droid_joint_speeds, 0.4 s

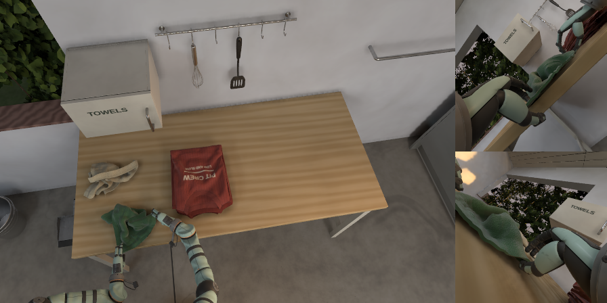R joints 34 17 -21 54 -61 37 63, 608 -83 825, 51 54 -67, 46 48 75, 20, tips 13 24 104, 18 55 105, 3 57 105. L joints 47 31 -96 95 -9 -105 150, 465 84 797, 71 0 -70, -70 0 -71, 43, tips 13 -17 105, 18 -82 105, 3 -63 105. Torso joints 286. Base. Camera 122 -360 2335, 46 -7 -89, -16 -99 0

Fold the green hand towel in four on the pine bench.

[-0.02, 0.00, 0.01, 0.00, 0.01, 0.01, -0.02, 0.87, -0.001, 0.011, 0.001, 0.000, -0.012, 0.000, 0.000, -0.011, 0.000, 0.00, 0.02, 0.02, 0.05, 0.01, -0.02, -0.02, 0.59, 0.001, -0.005, 0.000, 0.000, 0.000, 0.000, 0.000, 0.012, 0.001, 0.000, 0.000, 0.000, 0.000]
